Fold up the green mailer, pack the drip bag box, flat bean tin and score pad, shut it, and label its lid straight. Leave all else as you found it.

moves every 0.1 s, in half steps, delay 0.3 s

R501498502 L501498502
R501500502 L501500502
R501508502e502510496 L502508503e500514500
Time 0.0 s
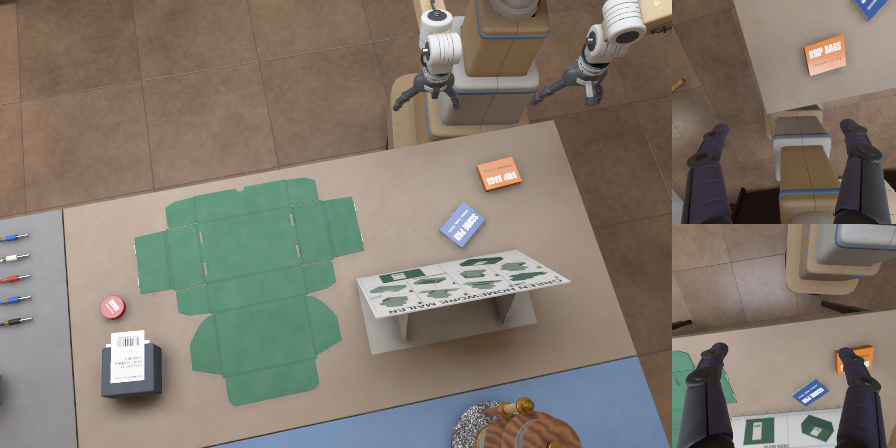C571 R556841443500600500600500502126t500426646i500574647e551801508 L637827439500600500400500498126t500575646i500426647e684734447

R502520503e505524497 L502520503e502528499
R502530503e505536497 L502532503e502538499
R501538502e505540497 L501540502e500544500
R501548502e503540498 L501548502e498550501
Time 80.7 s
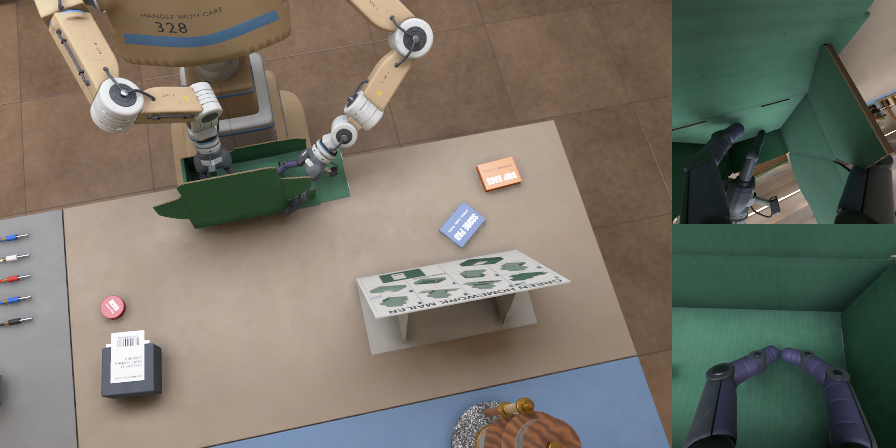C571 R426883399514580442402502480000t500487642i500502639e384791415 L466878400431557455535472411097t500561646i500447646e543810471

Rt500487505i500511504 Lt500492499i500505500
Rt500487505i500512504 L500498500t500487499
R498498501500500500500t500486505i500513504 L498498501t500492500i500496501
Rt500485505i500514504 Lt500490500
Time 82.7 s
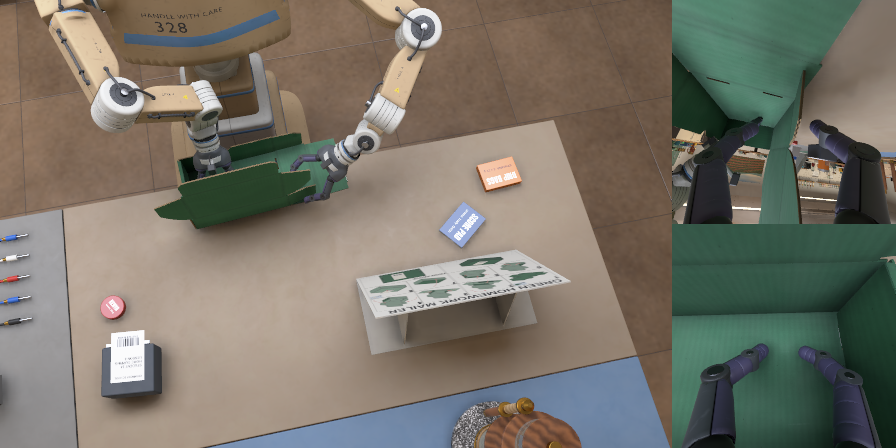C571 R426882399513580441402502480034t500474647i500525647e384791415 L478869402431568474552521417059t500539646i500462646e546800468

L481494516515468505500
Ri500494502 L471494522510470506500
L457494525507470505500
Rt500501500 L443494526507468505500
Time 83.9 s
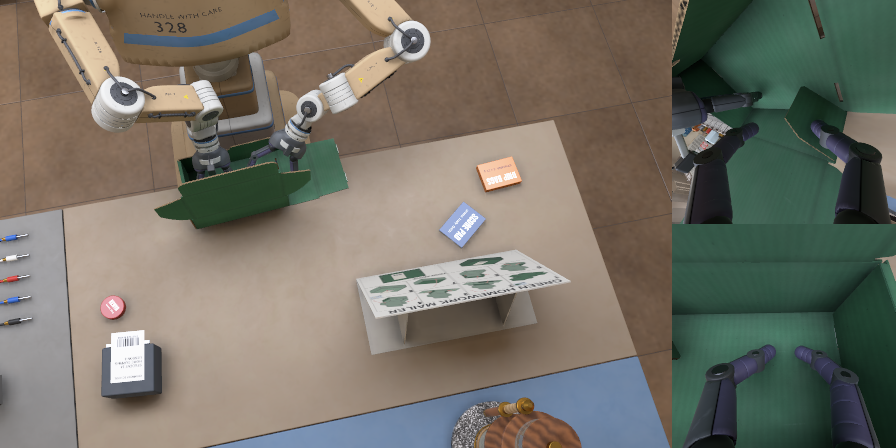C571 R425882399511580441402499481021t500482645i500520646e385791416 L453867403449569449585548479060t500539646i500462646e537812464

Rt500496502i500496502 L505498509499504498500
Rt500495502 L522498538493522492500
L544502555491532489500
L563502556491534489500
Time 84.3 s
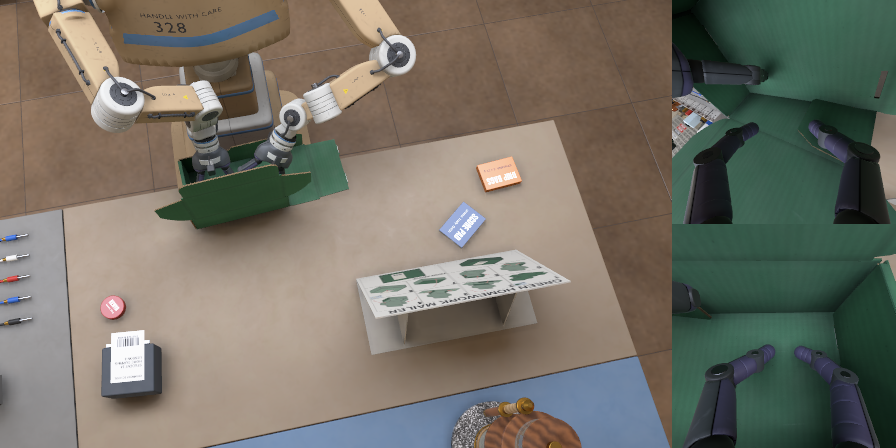C571 R425882399512580441402500480022t500481645i500520646e385791416 L449867397452569445585552492059t500538646i500462646e532814460

Rt500495502 L577498552488538488500t500501499
L581494548484542488500t500501500
Rt500494501 L580488550476546486500
Ri500497501 L577480561470550485500
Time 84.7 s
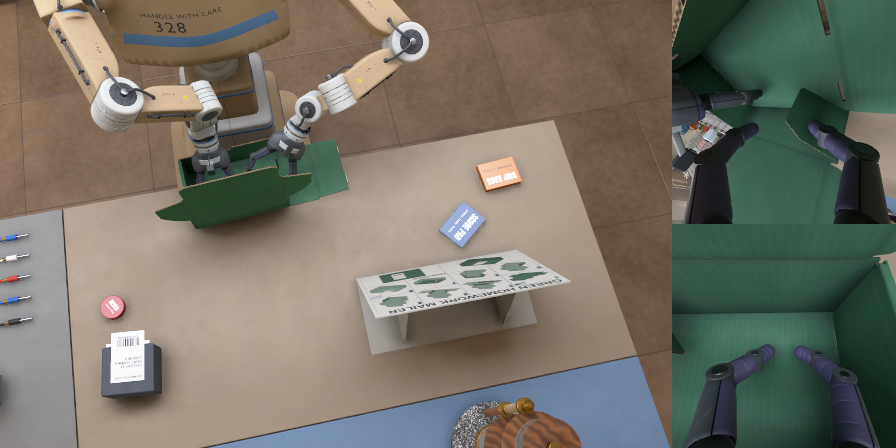C571 R425882399512580441402500480022t500481646i500519647e385791416 L457867406447569451585545472058t500537646i500462646e542810469

L561480564468550484500
L542482561467552482500
Rt500495502 L518486550466554481500
L498490540464554482500
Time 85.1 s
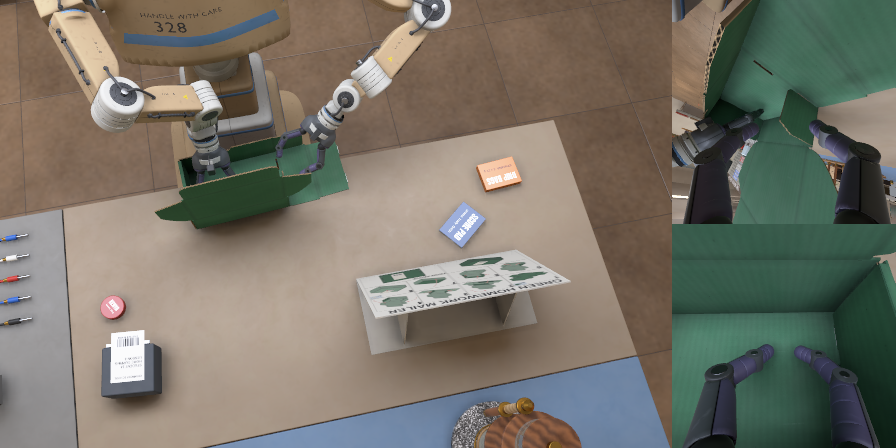C571 R425882399512580441402500480024t500479646i500520647e385791416 L474864418439568458574529439059t500538646i500462646e554801485

Rt500496502 L488496530465554483500
L482502524467554482500
L479512515464554482500
L477520504464552482500e492508466
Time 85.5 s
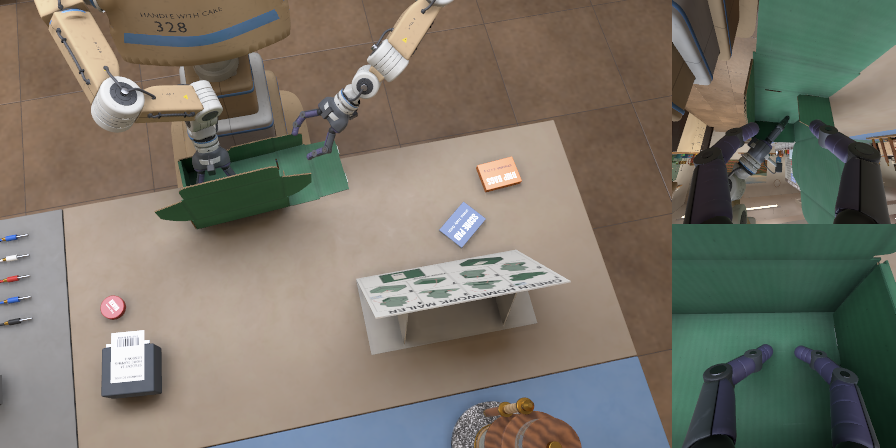C571 R425882399512580441402500480024t500479646i500520647e384791415 L479862430433566466542497409059t500538646i500462646e557794494

L479522496467550482500e487512459
L481520490468550484500e485516458
L487512482471544489500e486510460
L498500469476536495500
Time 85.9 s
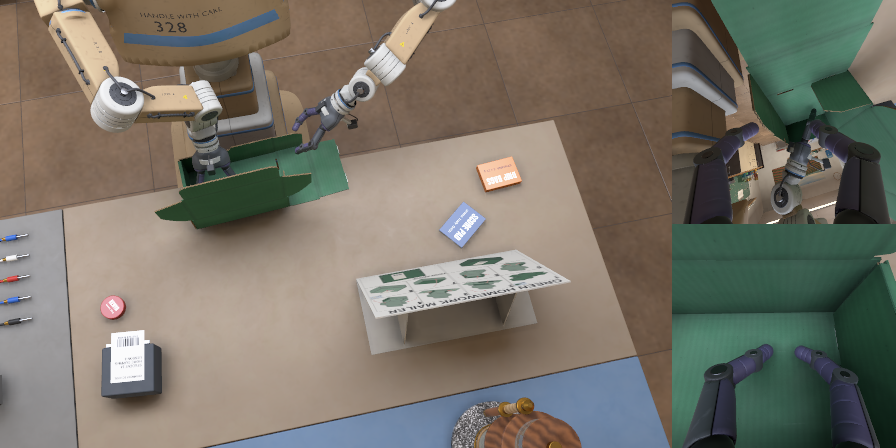C571 R425882399512580441402500480024t500479646i500520647e384791415 L475864433430567475507472404059t500538646i500462646e556796490

L500492456479532496500
L494492446481530495500
L475492441482530497500
L458492444482530497500
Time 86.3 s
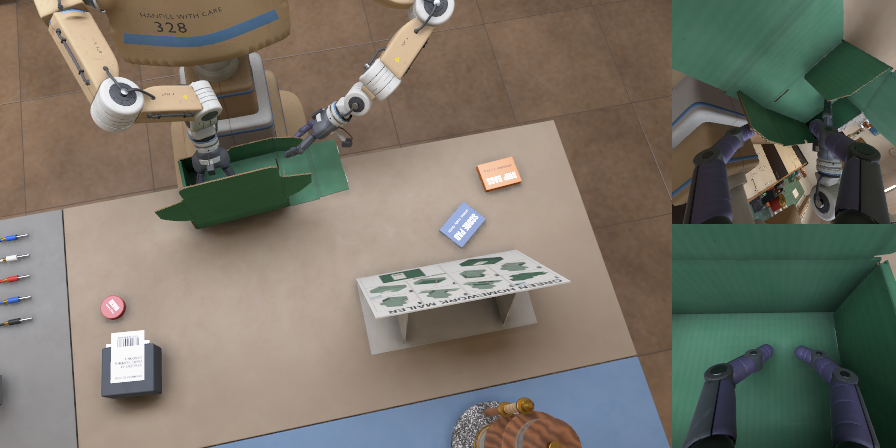C571 R425882399512580441402500480024t500479646i500520647e384791415 L473867429429568483474453416060t500538646i500462646e553798482

Ri500496500 L438492453481530495500i500502500
L425492470482526492500
L422494490485528495500
L431496508487530498500i500503500
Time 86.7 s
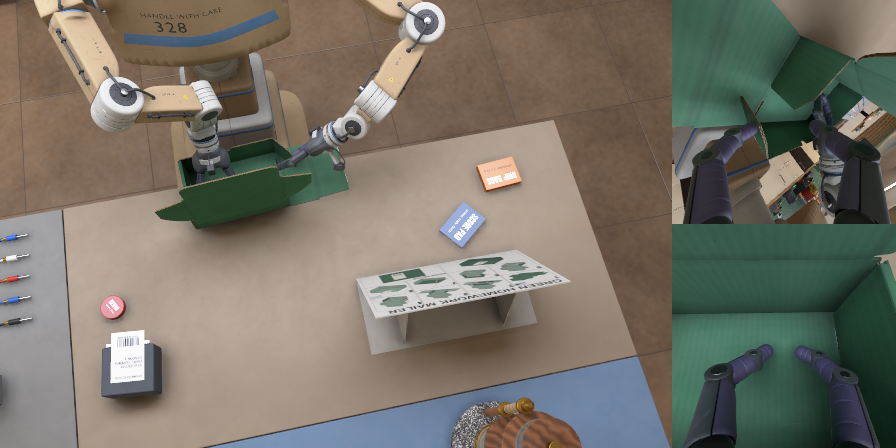C571 R425882399512580441402500480024t500479646i500520647e384791415 L469866417427568491455443431061t500538646i500461647e547799468

L446498518490532503500
L457496521494534506500
L472496516496526505500
L485498511499516503500i500502500
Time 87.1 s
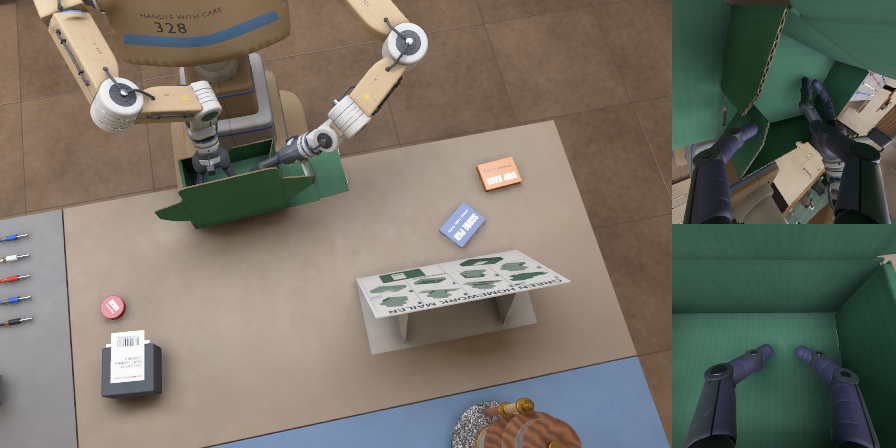C571 R425882399513580441402501480024t500480646i500520646e384791415 L452865415428569500439437452060t500538646i500461647e535799454

L501498502503498501500
L514498492502482496500
Ri500497501 L522500487501474495500
Rt500496501 L529500486503470494500
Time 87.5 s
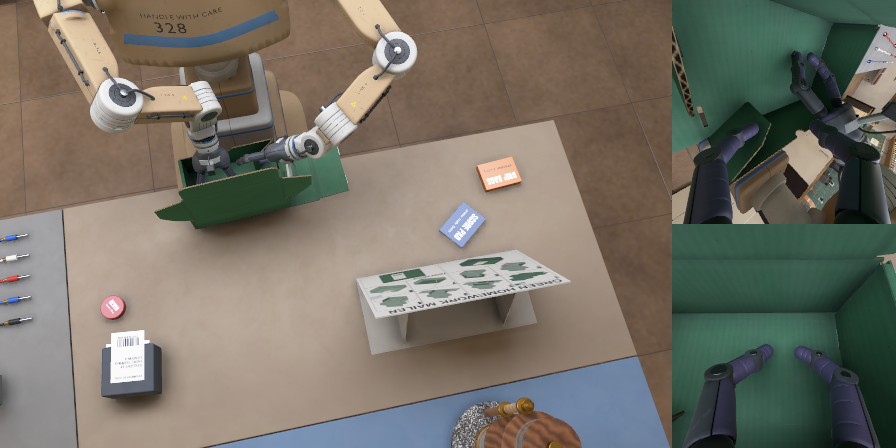C571 R425882399513580441402501480024t500479646i500520646e384791415 L447865417427567511434434463059t500538646i500462647e532799451

L541498487507472496500
L554498489510474501500
L566500501512474505500i500499500
L572502516512474505500
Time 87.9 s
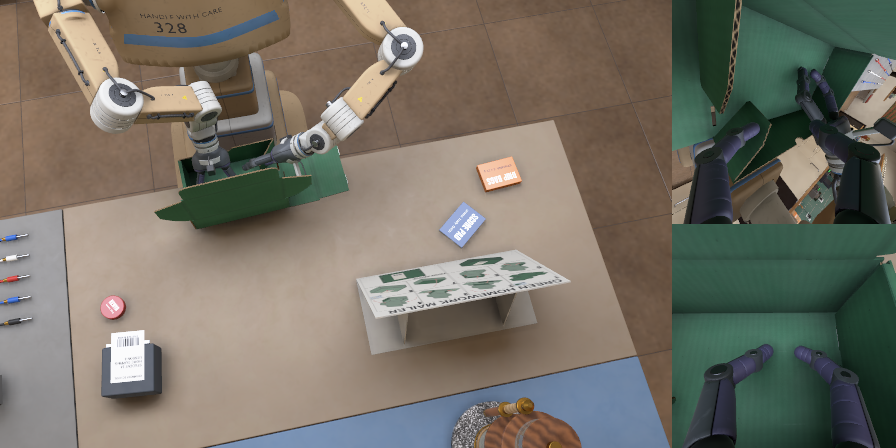C571 R425882399513580441402501480024t500479646i500520646e384791415 L453865414429570498440438450058t500538646i500463647e538799456

Rt500497502 L550500517509484504500
L521500509
hold
Ri500497501
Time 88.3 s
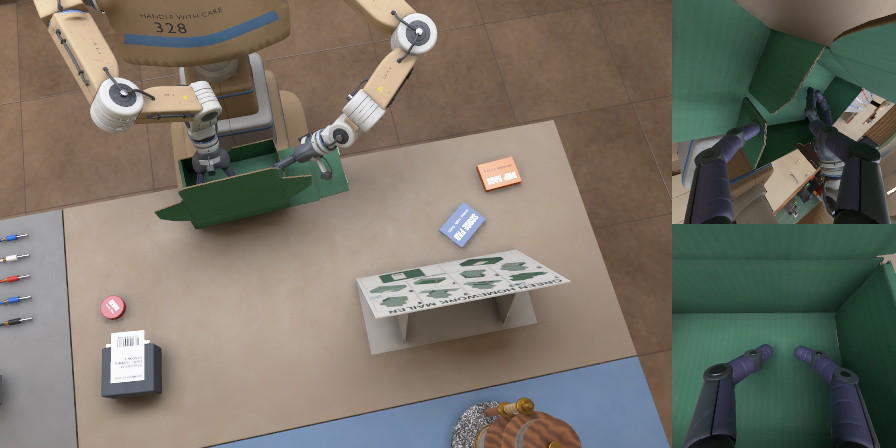C571 R425882399513580441402501480024t500479646i500520646e384791415 L465866414428569491451441436059t500538646i500463647e544799465

Rt500497501
hold
hold
hold
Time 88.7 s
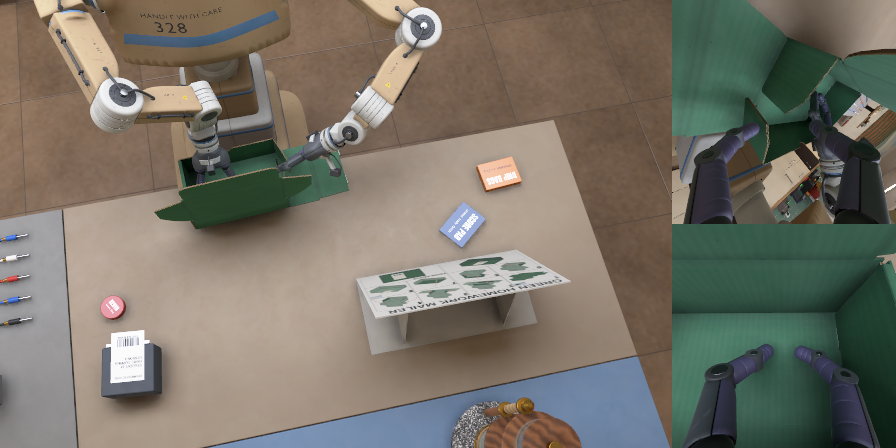C571 R425882399513580441402501480024t500480646i500520646e384791415 L468866415427568491454442433059t500538646i500463647e546799467

hold
L523502531505474513500
L549504560511450526500
L561502573513440534500
L555504570511442535500
L544512567512442532500
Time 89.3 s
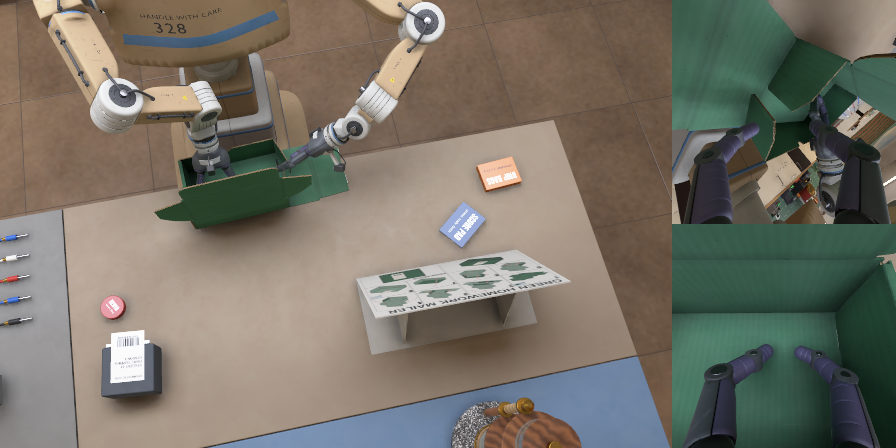C571 R425882399513580441402501480024t500479646i500520646e384791415 L472866419425564484466441427059t500538646i500463647e548800471

L533522564513440534500
L521530560510440533500
L512538560510440533500
L504546558513440534500e481548532
